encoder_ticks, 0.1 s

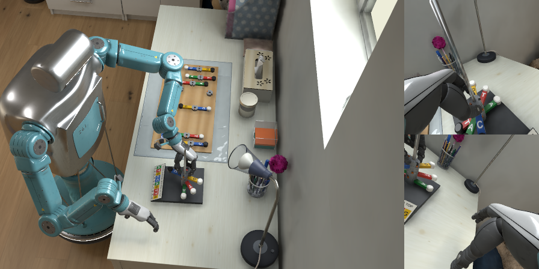R joints 29 27 -8 128 23 -103 22, 492 -263 118, 0 0 -100, 100 0 0, 96, tips 15 -12 123, 21 106 124, 4 106 125. L joints 87 24 -90 103 36 -66 106, 564 -7 110, 7 -42 -90, -99 -16 0, 13, tips 14 -27 124, 15 -65 125, 7 -45 63. Torso joints 237. Base. Camera 877 -816 1630, -17 54 -82, 94 34 3
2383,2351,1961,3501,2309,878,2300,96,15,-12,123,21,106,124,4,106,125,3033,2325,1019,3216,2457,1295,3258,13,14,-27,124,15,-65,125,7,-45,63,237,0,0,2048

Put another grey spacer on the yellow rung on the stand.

2383,2351,1961,3501,2309,878,2300,96,15,-12,123,21,106,124,4,106,125,3033,2325,1019,3216,2457,1294,3258,0,15,-41,120,17,-51,121,7,-45,63,237,0,0,2048
